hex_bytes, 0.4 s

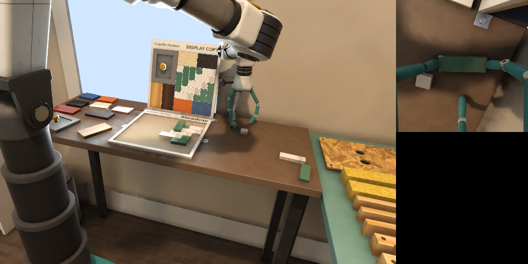R 197 463 989, 4 100 0, 47 -2 89, 89, tips 0 -53 200, 45 28 200, -41 24 200. Base. Camera 477, 2 47 88, 100 -5 0

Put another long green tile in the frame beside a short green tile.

8207576E580280A85F94080080080080D7EB802800800800800800800
